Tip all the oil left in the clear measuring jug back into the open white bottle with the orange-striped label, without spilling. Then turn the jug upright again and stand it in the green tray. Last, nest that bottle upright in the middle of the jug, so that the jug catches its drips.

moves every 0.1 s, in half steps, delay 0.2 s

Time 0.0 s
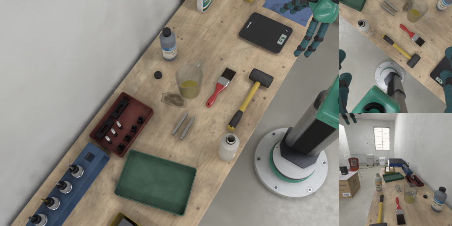C568 R572706394460592498486496599126t518426647i518574647m482574647r482426647e663678373

hold
R495508504
R487520508497496498500
R472538514494494498500
R459554522491492498500
R448570526488490499500
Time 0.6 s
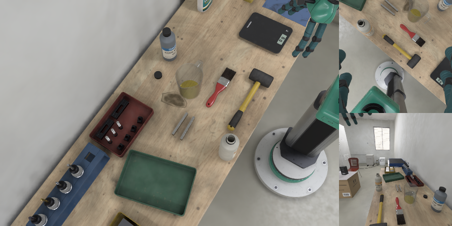C568 R569710395461592495484498599126t518426647i518574647m482574647r482426647e660678374

R443582530487488500500
R438590533486488502500
R435592537488488503500
R434592535486490505500
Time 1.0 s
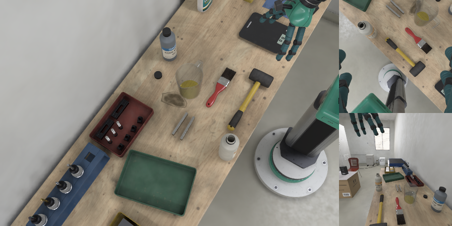C568 R558726400462591484476507597126t518426647i518574647m482574647r482426647e650677378

R435592534488492506500
R435594534490492507500
R435592534493492510500
R435592534493494512500
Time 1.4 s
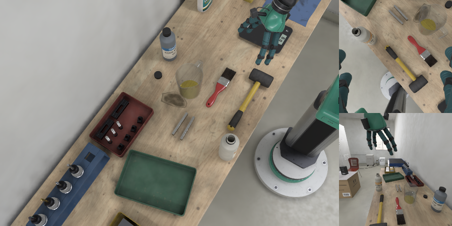C568 R543746408460588473469514594126t518426647i518574647m482574647r482426647e635679387

R436592532494496511500
R436592532497496510500
R435592534499496512500
R435590534502496514500
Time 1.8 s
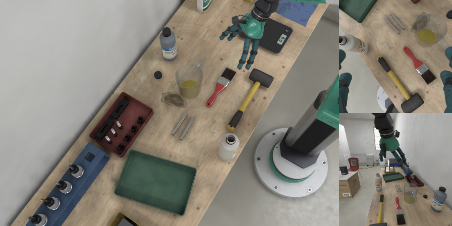C568 R532762413456584469465516592126t518426647i518574647m482574647r482426647e620685396

R436592532505498514500
R437590531506498512500
R438588529509498512500
R441582529510498510500
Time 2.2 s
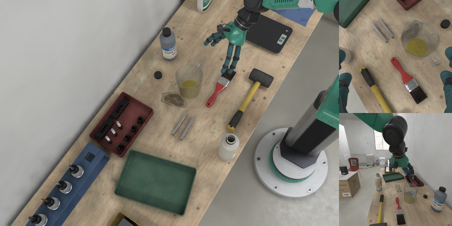C568 R519781420450581469461511592126t518426647i518574647m482574647r482426647e607693405

R448574523510500510500
R458558519508500509500
R469540515508500506500
R483524510505500504500
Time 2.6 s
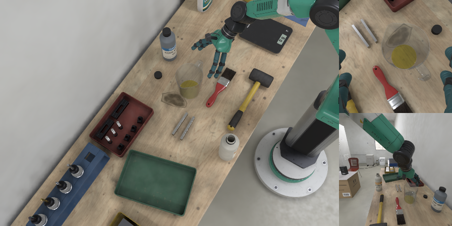C568 R508796425445580474460503592126t518426647i518574647m482574647r482426647e596702410

hold
hold
R500498500
hold
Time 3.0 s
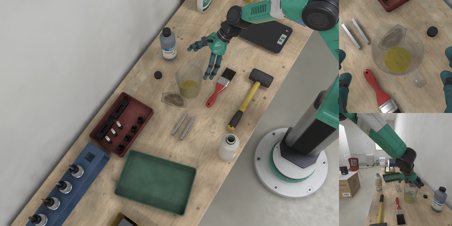C568 R506799426444579475460500592126t518426647i518574647m482574647r482426647e594705411

R498502499
R491510498500498500500
R484522495
R473538492500496500500
R467552491500496500500
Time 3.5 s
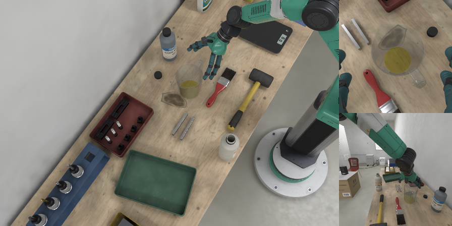C568 R504800426444579475459500591126t518426647i518574647m482574647r482426647e592706412

R466562492500494500500
R469568492
R478564493
R486554495
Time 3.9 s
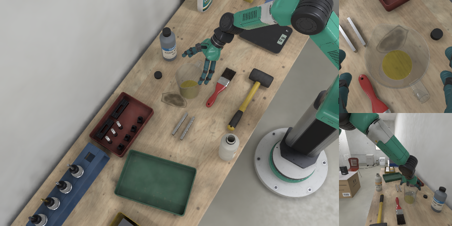C568 R499810424445579473456500590126t518426647i518574647m482574647r482426647e584715413

R492538497
R495528496
R497516498
R500506500
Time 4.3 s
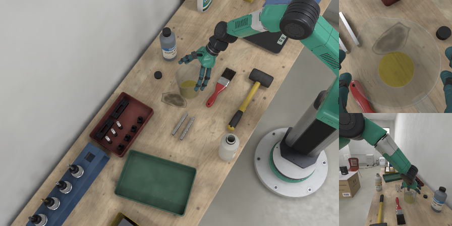C568 R496821423445579473456500590126t518426647i518574647m482574647r482426647e580721414

hold
hold
Rt500501500i500499500m500499500r500501500
Rt500505500i500495500m500495500r500505500
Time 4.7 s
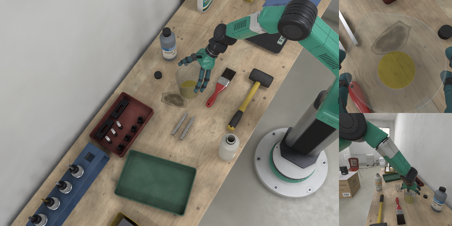C568 R496821423445579473456500590125t518429647i518570647m482570647r482430647e580721414

hold
Rt500504500i500496500m500496500r500504500
Rt500503500i500496500m500496500r500504500
Rt500503500i500496500m500496500r500504500
Rt500503500i500496500m500496500r500504500
Rt500503500i500501500m500496500r500504500
Rt500503500m500496500r500504500
Rt500498500m500496500r500504500
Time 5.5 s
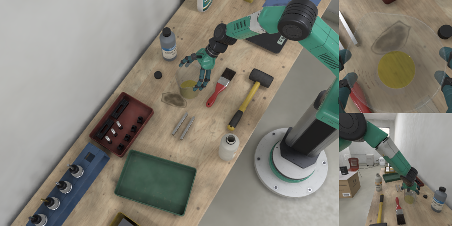C568 R496821423445579473456500590115t518434647i518566647m482564647r482436647e580721414

Rm500496500r500504500
Rm500501500r500504500
Rt500501500m500501500r500499500
Rt500515502i500482503m500482502r500517502
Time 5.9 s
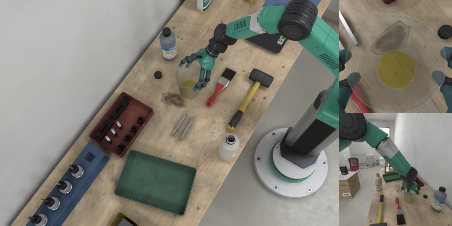C568 R496822423445579473456500590118t518433647i518567647m482561647r482440647e580721414

Rt500527502i500464503m500464500r500534500
Rt500533501i500452500m500452496r500546496
Rr500545495
Ri500452499
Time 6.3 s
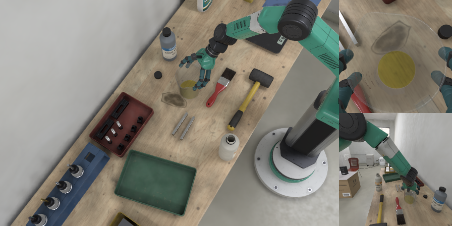C568 R496822423445579473456500590111t519438647i518565647m482559647r482443648e580721414

hold
hold
R500488497503496500500
R502472494506494499500
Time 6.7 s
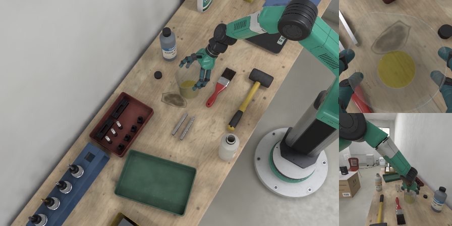C568 R496822423445579473456500590110t519438647i518565647m482559647r482444647e580721414

R503452490508492499500
R508436486510492497500
R512422477516488495500
R518412466520486493500
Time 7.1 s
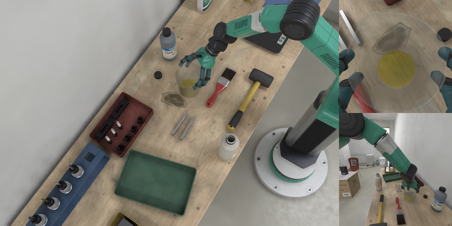C568 R496814421447581475452496588110t519438647i518565647m482559647r482444647e583716411

R527410453524484491500
R535412443527482488500
R545424433529482484500
R552438424530480483500
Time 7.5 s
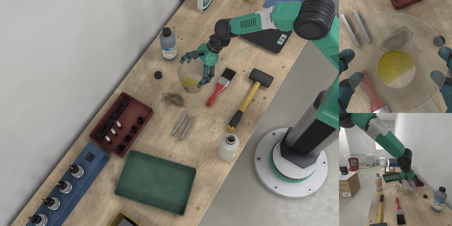C568 R501799415453586482444487582110t519438647i518565647m482559647r482444647e591703401

R558456419529480484500
R562466414531480485500
R563474412530478487500
R561480411530478487500
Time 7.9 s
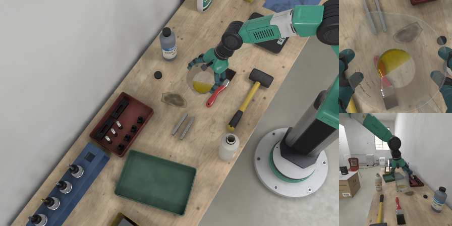C568 R511788400464593494432478570110t519438647i518565647m482559647r482444647e600693387

R559484414528476489500
R552484417528476493500
R546486422527474498500
R539488424526476499500
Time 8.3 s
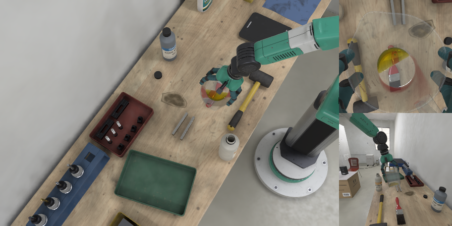C568 R525784382471595510419470551110t519438647i518565647m482559647r482444647e609687376

R528490436520478500500
R519492447514482501500
R511494461510486503500
R509498472509492502500
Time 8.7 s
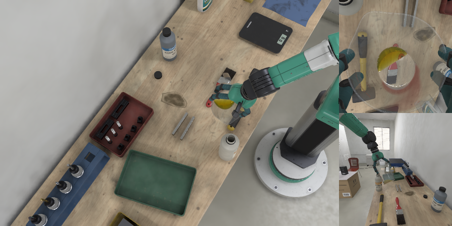C568 R531782369468593519413463533110t519438647i518565647m482559647r482444647e615685370

R503498482504496501500
hold
hold
hold
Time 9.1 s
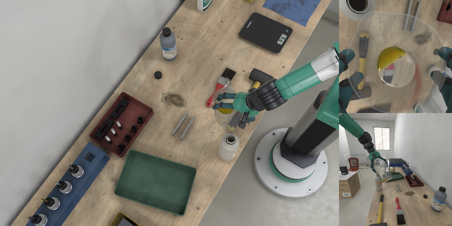C568 R532781365466592522412461528110t519438647i518565647m482559647r482444647e616685368

hold
R501498496507500500500
R502494491517500500500
R502496484524500501500
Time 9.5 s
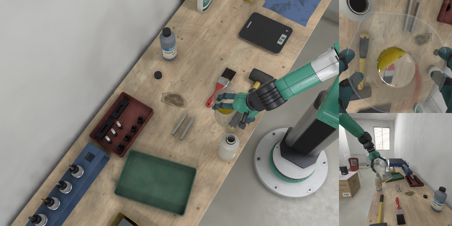C568 R532781365466591522412461528110t519438647i518565647m482559647r482444647e616685367

R503500480526500502500
R502506477528500503500
R502510477530500503500
R502512477532500504500
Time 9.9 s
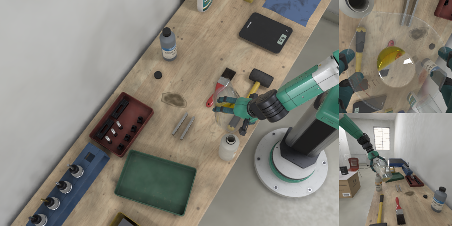C568 R532781362465587535413456522110t519438647i518565647m482559647r482444647e613687362

R501514478530500503500
R501510478530500503500
R503506480530500503500
R503502480529500502500
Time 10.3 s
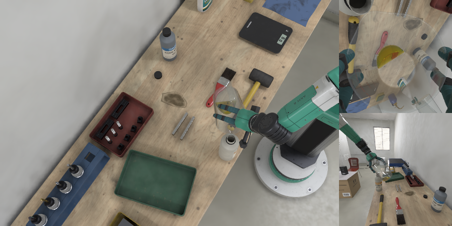C568 R533783358464577552414451512110t519438647i518565647m482559647r482444648e609691353

R503498482526500502500
R500496487519500502500
R500496493513500502500
R501498496509500502500
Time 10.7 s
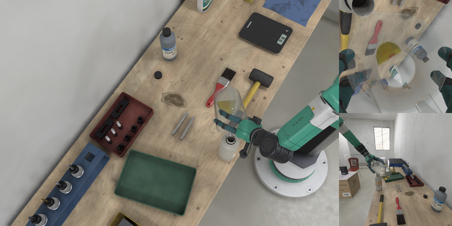C568 R533783355463566566414448503110t519438647i518565647m482559647r482444647e605695346

R501498496507500500500
R501498496506500499500
R501498496506500499500
R501498496506500502500
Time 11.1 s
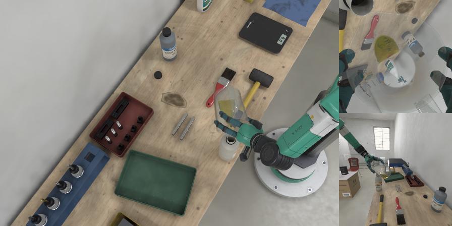C568 R533783354462562569415448500110t519438647i518565647m482559647r482444647e605696344

R501498496506500502500
R501500496507500500500
hold
R500498497506500499500
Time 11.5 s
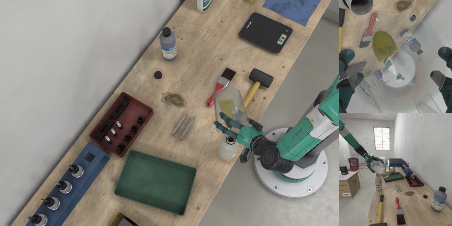C568 R533782353462559572415447498110t519438647i518565647m482559647r482444647e604697342

R501496498504500501500
R501498496506500502500
R501500496506500502500
R501500496507500500500
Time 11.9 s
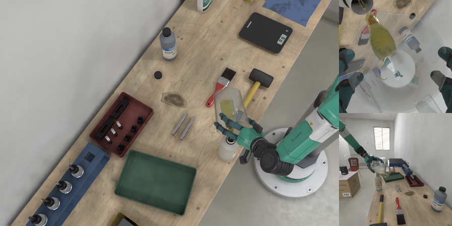C568 R533782353462557573415448496110t519438647i518565647m482559647r482444647e603698341

R501498496506500499500
R501498496506500499500
R501498496504500501500
R501498496506500502500
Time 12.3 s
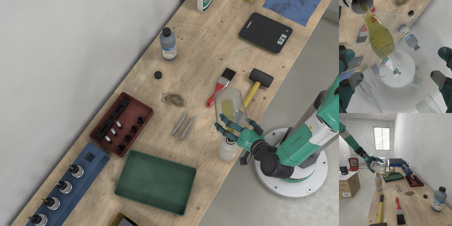C568 R533782352462554575415448494110t519438647i518565647m482559647r482444647e603699339

R500498497506500502500
R500498497507500500500
R501500496506500499500
R501500496506500499500
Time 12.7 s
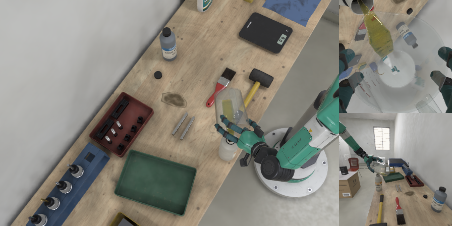C568 R533782351461551577416447493110t519438647i518565647m482559647r482444647e602701338

R502500497506500499500
R501500496506500502500
R501498496506500502500
R501498496507500500500
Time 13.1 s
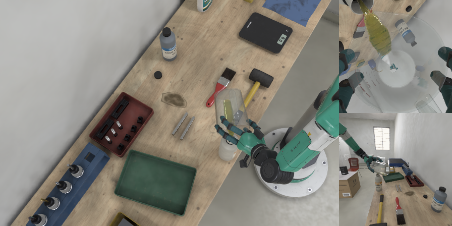C568 R533782351462548579415448491110t519438647i518565647m482559647r482444647e602702337

R501498496507500500500
R499500494507500500500
R499500494507500500500
R501500496507500500500i501452499m501453495r501543495
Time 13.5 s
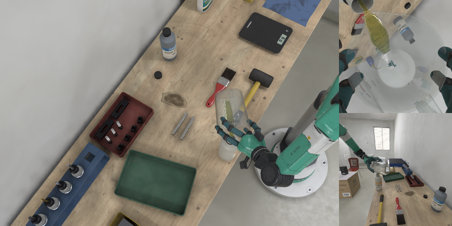C568 R533781350461545581416448489110t519438647i518565647m482559647r482444647e601703335

R502500494509500502500
R502500494509500502500
R502500491509500502500
R500500493510500500500
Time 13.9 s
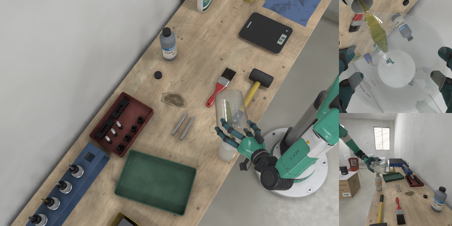C568 R533781349461540583416448486110t519438647i518565647m482559647r482444647e600705333

R500498493510500500500t499530500i501452499m501453495r501543495
R499498494507500500500i501452499m501453495r501543495
Ri501452499m501453495r501543495
Ri501452499m501453495r501543495
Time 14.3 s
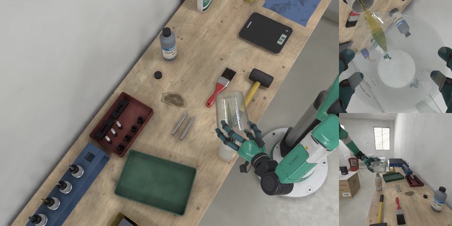C568 R533781347461535585416449483110t518438647i518565647m482559647r482444647e599707330

R502500501i501452499m501453495r501543495
Ri501452499m501453495r501543495
Ri501452499m501453495r501543495
Ri501452499m501453495r501543495
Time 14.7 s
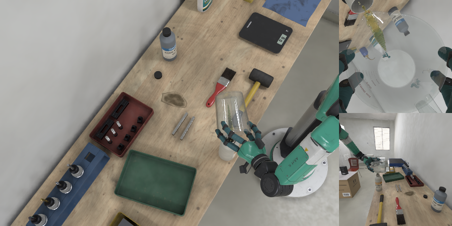C568 R534781347461535585416449482110t518438647i518565647m482559647r482444647e599708330

Ri501452499m501453495r501543495
R500500497504500501500i501452499m501453495r501543495
R500500493509500502500
R501502488513500502500
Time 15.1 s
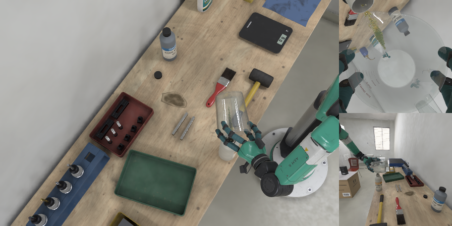C568 R534781347461534586416449482110t518438647i518565647m482559647r482444647e599708330

R502502487516500502500
R501502486519500502500
R501502486520500500500
R501504486522500501500
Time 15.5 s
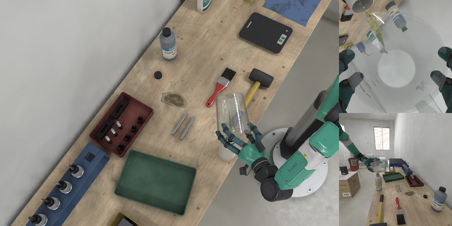C568 R534781345461526588417449478110t518438647i518565647m482559647r482444647e597712326

R501504486520500503500
R502504484520500503500
R502504484520500503500
R502506484522500501500
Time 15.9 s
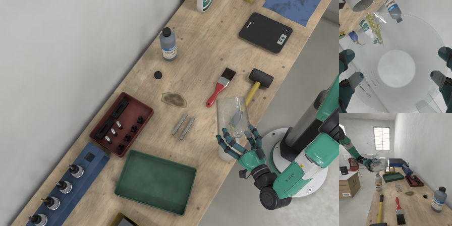C568 R534782342460512591417452470110t518438647i518565647m482559647r482444647e595719321

R501506486522500501500
R502508487522500501500
R501506488520500503500
R501506488519500502500
